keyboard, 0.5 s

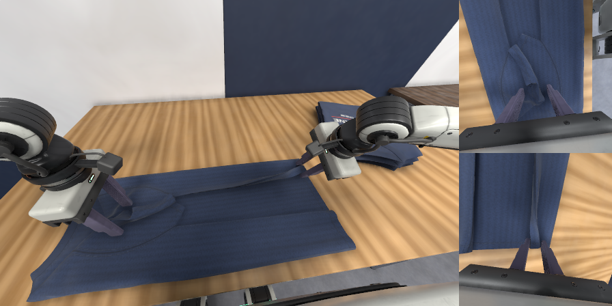R 233 380 309, -5 93 37, -13 -37 92, 30. L -264 372 154, 0 100 0, 14 0 -99, 60. Base. Head -8 45. Camera 408, 0 71 71, 100 0 0

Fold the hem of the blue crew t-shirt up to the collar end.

R> d1 s7 k2 L> d2 f2 s8 k5
